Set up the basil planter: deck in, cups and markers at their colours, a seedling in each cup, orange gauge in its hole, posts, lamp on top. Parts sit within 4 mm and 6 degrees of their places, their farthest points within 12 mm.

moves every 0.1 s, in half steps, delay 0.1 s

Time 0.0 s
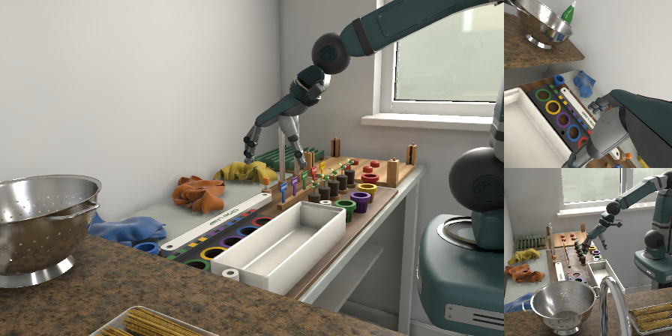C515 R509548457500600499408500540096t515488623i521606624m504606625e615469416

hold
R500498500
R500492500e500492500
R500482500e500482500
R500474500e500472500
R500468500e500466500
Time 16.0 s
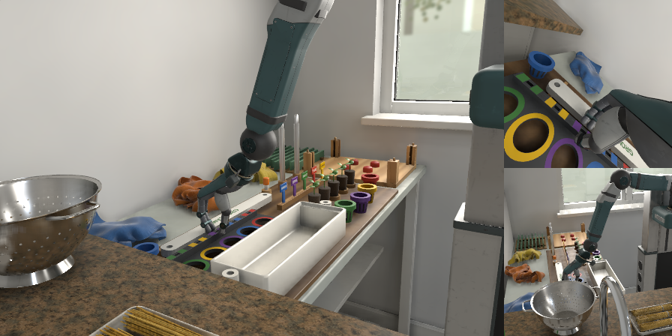C515 R475591469499600499416500555018t515530624i521563625m504563626e535459437

R500504500500502500500t500504500i500495500m500494500
Rt500500499i500494500m500499500
Rt500506498i500497499m500498499
R500502500500500500500t501513496i499493497m500497498
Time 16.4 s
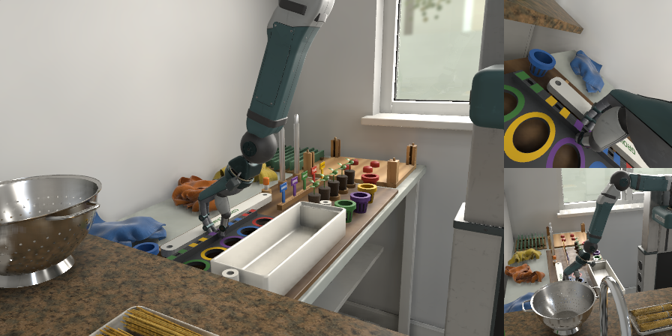C515 R475592469499600499416500555014t515531625i521559626m504560626e535460437

Rt502519494i499491496m500495497
R500498500
R500482500501500502500i500490496m500494497
R500464500m500494498
R499446503496500493500
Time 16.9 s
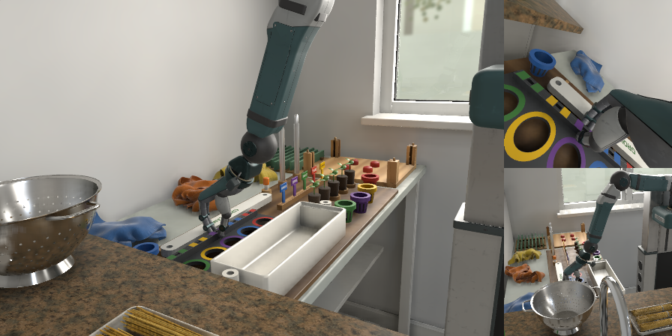C515 R475591469498600499417499555011t515533624i521559625m504559625e535459437

R499436503489500483500
R502422499486500476500
R512420492483500475500
R538438477489500481500
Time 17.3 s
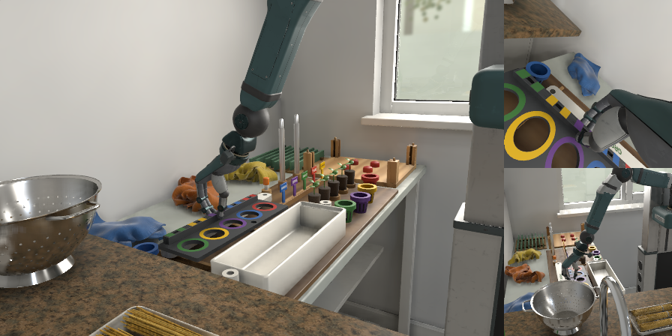C515 R475578469508599493417511555011t515533624i521558625m504559625e538449435

R566464461493500490500
R583484451498500496500
R587496446500500500500
R582508449501500502500
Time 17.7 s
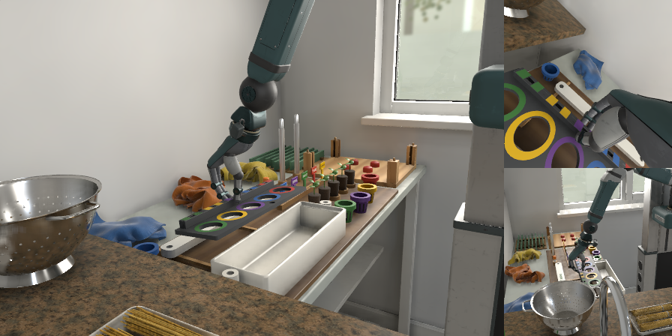C515 R488569462516598488418520554011t515533624i521558625m504559625e542436432

R574514455
R555514467500500500500
R536512478
R519508489
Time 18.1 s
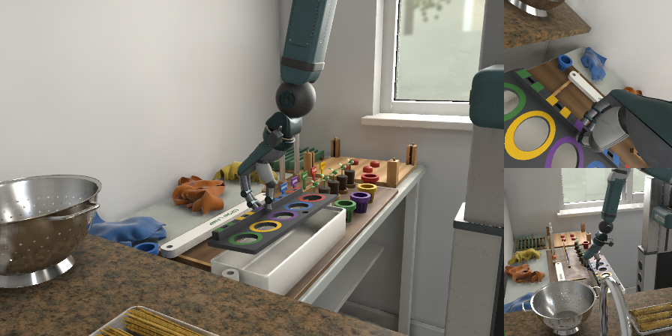C515 R503572453514598489418518554011t515533624i521558625m504559625e545431431

hold
R500498500499500498500
hold
hold
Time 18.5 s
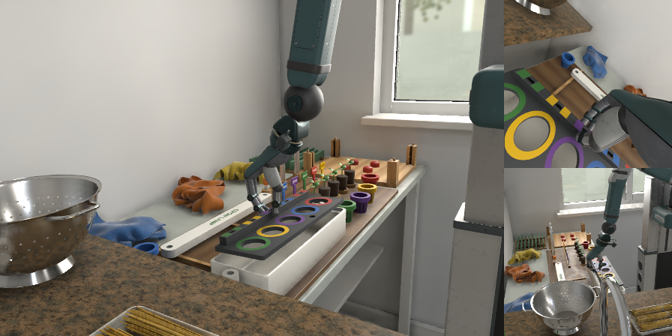C515 R505573451515598489418519554011t515533624i521558625m504559625e545432431

R498506501498498496500
R499516503
R499522503498498496500
R498522501
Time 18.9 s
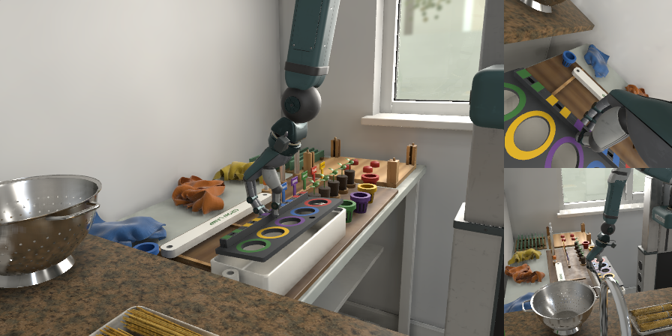C515 R505575451517598488418520553011t515533624i521558625m504559625e544433432

R498514501500500500500
R496506502502500504500
R498500501505500506500
R502500499507500510500
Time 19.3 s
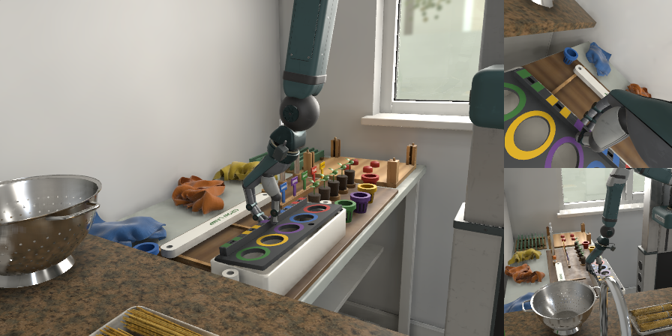C515 R505578452516598489418520553011t515533624i521558625m504559625e542436433

R505500497507500510500
R507500496507500510500
R505500497
hold
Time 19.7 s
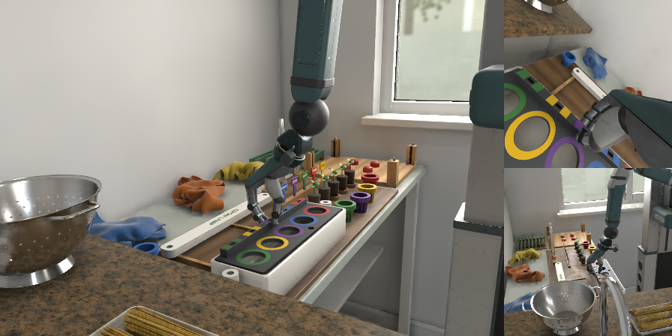C515 R505579452509599494416511554011t515533624i521558625m504559625e542437433

hold
R500500500500500500500t500509497i499495498m500498499
Rt500501500i500499500m500499500
Rt500498500i500502500m500502500
Rt500496500i500504500m500505500
Rt500495500i500507500m500508500
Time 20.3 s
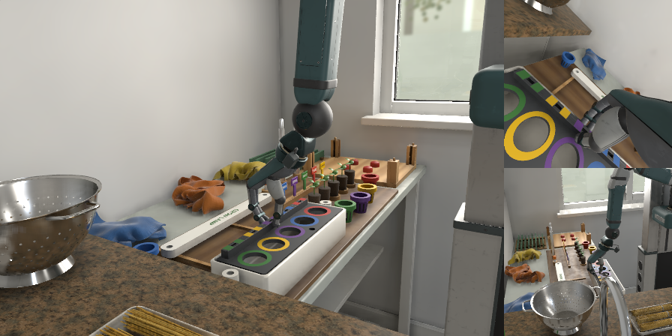C515 R505579452508600494416510554015t515530625i521560625m504560625e542437433

Ri500507500
Rt500498500i500504500
hold
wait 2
R500488500
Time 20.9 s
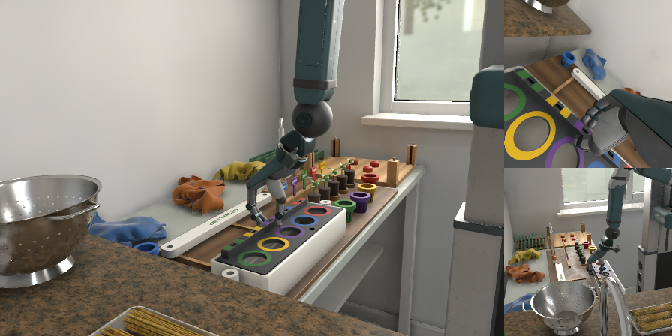C515 R505579452508599494416510554026t515526625i521567625m504567625e542437433

R500468500
R487456504501500502500t500504500i500497500m501496500
R462458514502500504500
R434476524501500506500t500503500i500501501m501500500
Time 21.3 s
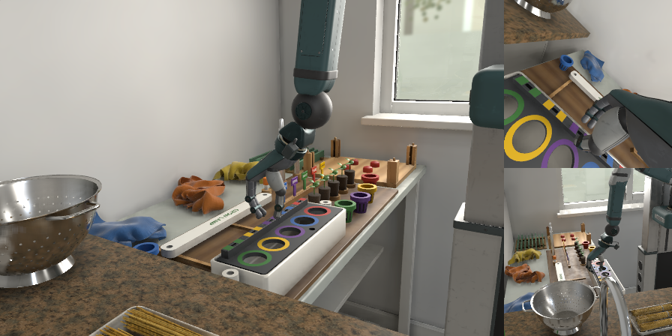C515 R504573452507600494416509554025t515527625i521566625m504567625e544433431

R416500532502502508500t500507498i500498499m500499499
R412516534502502508500t500501500i500498500m500499500
R414520533503500510500t500505499i500496499m500497500
R428518526502500508500t501509498i500494499m500496499
